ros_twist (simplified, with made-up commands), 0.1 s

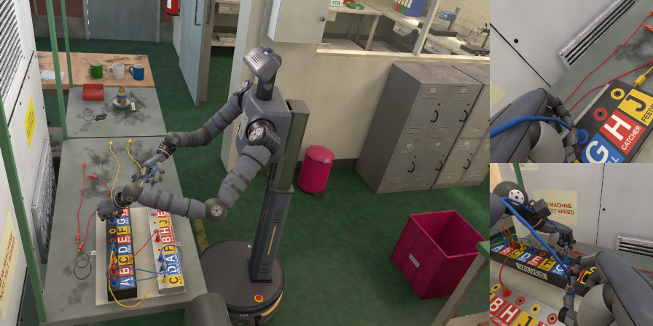R 500 178 155, -10 64 -76, 95 29 12, 2, tips 21 34 106, 23 57 108, 6 45 62, -10 43 56, -22 42 51. L 652 309 83, -4 -17 -98, -98 22 0, 0, tips 18 -36 107, 19 -55 108, 7 -43 69, -10 -41 61, -21 -39 56. Base. Camera 430 1573 1237, -18 -81 -55, -98 12 14

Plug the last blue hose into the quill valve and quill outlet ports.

right_twist: {linear: {x: 0.000, y: 0.000, z: 0.000}, angular: {x: 0.00, y: 0.00, z: 0.00}}
right_gripper: {position: 0.000}
right_thumb: {thumb_x: 0.000, thumb_y: 0.000, thumb_z: 0.000}
right_index: {index_x: 0.000, index_y: 0.000, index_z: 0.000}
right_middle: {middle_x: 0.000, middle_y: 0.000, middle_z: 0.000}
right_ring: {ring_x: 0.000, ring_y: 0.000, ring_z: 0.000}
right_little: {little_x: 0.000, little_y: 0.000, little_z: 0.000}
left_twist: {linear: {x: 0.000, y: 0.000, z: -0.008}, angular: {x: 0.00, y: 0.00, z: 0.00}}
left_gripper: {position: 0.000}
left_thumb: {thumb_x: 0.000, thumb_y: 0.020, thumb_z: 0.015}
left_index: {index_x: 0.000, index_y: -0.020, index_z: 0.015}
left_middle: {middle_x: 0.000, middle_y: -0.001, middle_z: -0.019}
left_ring: {ring_x: 0.001, ring_y: 0.001, ring_z: -0.013}
left_little: {little_x: -0.002, little_y: 0.000, little_z: -0.015}
cmd_vel: {linear: {x: 0.000, y: 0.000}, angular: {z: 0.00}}
